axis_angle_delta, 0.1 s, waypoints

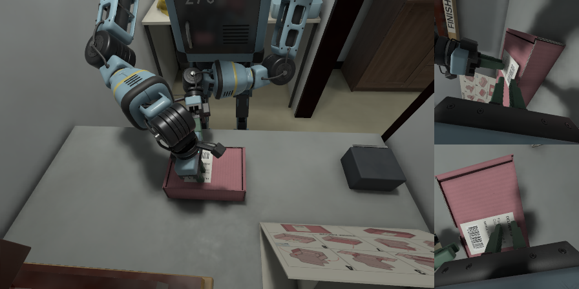R 532 -28 867, 1 17 -99, 100 0 1, 20. L 416 -44 882, 92 18 -35, -35 -1 -94, 12. Base. Camera 814 60 1390, -60 -7 -80, -7 100 -4

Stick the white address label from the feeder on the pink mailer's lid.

right position: -0.1 0.0 -0.1; rotation: 0.33 0.63 -0.70 0.9; gripper: 2.0
left position: -1.2 3.5 1.5; rotation: -0.37 0.49 -0.79 7.1; gripper: 2.4
base: 0.0 0.0 0.0
